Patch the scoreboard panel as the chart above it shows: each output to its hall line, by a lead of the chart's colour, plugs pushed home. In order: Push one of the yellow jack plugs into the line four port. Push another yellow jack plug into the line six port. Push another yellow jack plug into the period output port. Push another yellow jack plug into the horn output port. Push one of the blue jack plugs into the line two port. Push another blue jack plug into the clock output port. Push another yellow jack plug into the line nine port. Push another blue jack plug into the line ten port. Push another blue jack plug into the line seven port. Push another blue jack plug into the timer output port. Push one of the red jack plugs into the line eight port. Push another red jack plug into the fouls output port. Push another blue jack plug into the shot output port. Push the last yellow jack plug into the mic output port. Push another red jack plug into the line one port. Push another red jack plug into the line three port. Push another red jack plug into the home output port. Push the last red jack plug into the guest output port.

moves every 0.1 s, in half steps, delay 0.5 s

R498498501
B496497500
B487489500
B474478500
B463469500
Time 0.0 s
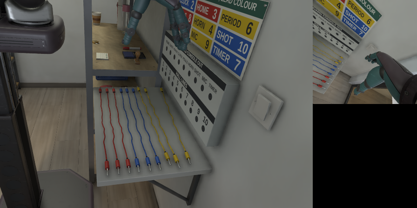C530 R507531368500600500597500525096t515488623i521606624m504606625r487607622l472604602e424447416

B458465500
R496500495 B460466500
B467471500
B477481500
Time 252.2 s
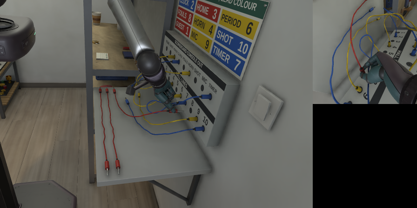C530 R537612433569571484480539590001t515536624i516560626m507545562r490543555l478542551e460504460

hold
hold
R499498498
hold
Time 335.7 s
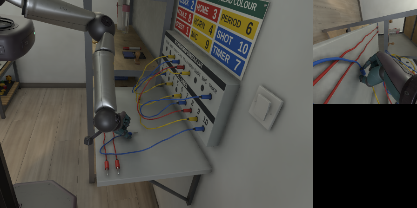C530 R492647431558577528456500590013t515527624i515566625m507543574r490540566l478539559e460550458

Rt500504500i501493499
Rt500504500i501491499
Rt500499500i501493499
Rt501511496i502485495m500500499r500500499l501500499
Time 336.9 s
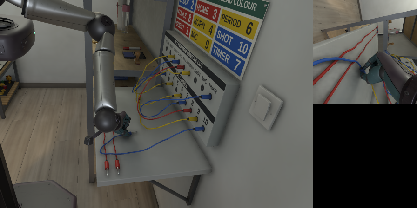C530 R492647432558576529455500590000t515536624i516559626m507544571r490540563l479539556e460550458

R499478496
R497454497496502501500m500500497r500501497l500501498
R492428497491502504500t503524490i505474488m500500497l500501498
R485404495485502506500t502516494i503482493r500501498e489440554
R477388492480502510500t502514495i503484494m500501498e488412558
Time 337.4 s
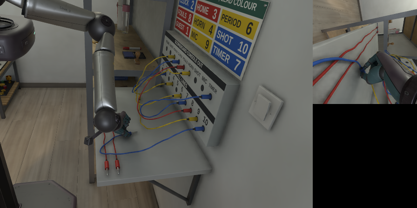C530 R492647432558576529456500590000t515537624i516559626m507544567r490540560l479540554e460550458

R479378491477504511500t502516494i503482493r499501499e486390557
R486374492474506510500t503520493i504479492r499502500
R504376500475506508500t503523491i505476490
R527378509475506503500t503526489i505473488r500501500
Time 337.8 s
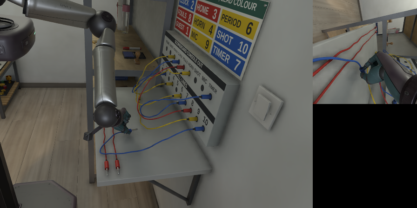C530 R492640431557578526456502590001t515536624i516559626m507544563r490541557l478542551e459543463

R551384516478508500500t504529487i506470486m500500501e453424557
R569388522481508497500t502522491i504477490r500500499e457434545
R583394526484508491500t501515495i502485494m500501500e461442537
R591400529489508487500i501485494e466448528
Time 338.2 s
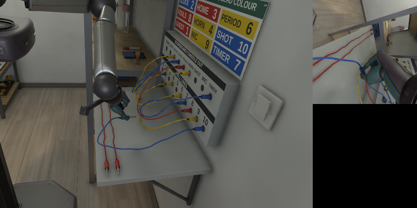C530 R489617429552584512458513590001t516536624i516559626m507545562r490543556l478542551e456525473

R597410529492510484500t502515495i499484494e475460518
R602424529493508481500m500499500
R605444526495508481500
R607462521497506482500t502517494i503483494
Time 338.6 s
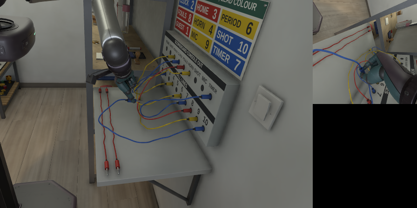C530 R498600432553585501462523589001t516536624i519559626m507545563r490543556l478542551e448513481

R602478514500506483500t503520492i504480492
R592490509500504485500t503524490i505476490e524516478
R573496506501504487500t502526489i504473488e521518481
R553498503t503529487i506470486e518518485
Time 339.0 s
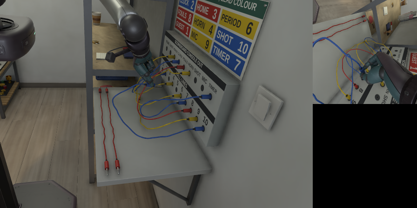C530 R515586437560580493469531590002t516535624i516559626m507545562r490543555l478542551e445507483

R532498500t503532484i507468483
Rt502525489i505475488
R504500499499500498500t501517494i503482493m500501499
Rt500514495i502485494m500501500
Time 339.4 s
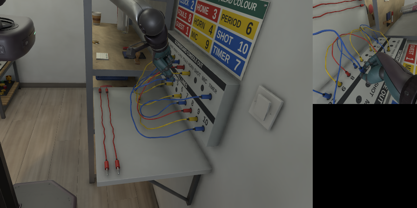C530 R533582440567573490475535590001t516536624i516559626m507545562r490543555l478542551e448508480

Ri503484494
hold
hold
hold
